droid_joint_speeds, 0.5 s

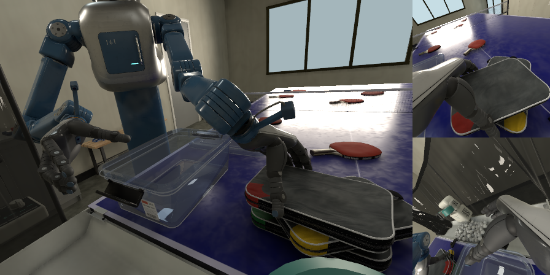R joints 20 28 -42 110 -12 -44 132, 789 -32 224, 56 78 -28, 79 -61 -10, 136, tips 21 -16 175, 30 148 177, 6 149 178, -18 150 173, -40 147 146. L joints 56 -1 1 32 -42 -97 132, 924 404 93, 27 20 -94, 60 -80 0, 136, tips 21 36 163, 30 -169 164, 6 -169 166, -18 -169 160, -40 -165 132. Torso joints 462. Camera 1272 127 391, -92 20 -34, 24 96 -10

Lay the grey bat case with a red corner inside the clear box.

[0.00, 0.00, 0.00, 0.00, 0.00, 0.00, 0.00, 0.00, 0.000, 0.000, 0.000, 0.000, 0.000, 0.000, 0.000, 0.000, 0.000, 0.000, 0.000, 0.000, 0.000, 0.000, 0.000, 0.01, 0.00, 0.00, -0.04, 0.00, 0.02, 0.02, 0.00, 0.000, -0.028, 0.011, -0.002, 0.018, 0.002, 0.000, 0.004, -0.005, 0.000, 0.003, 0.002, -0.001, -0.013, -0.009, 0.000]
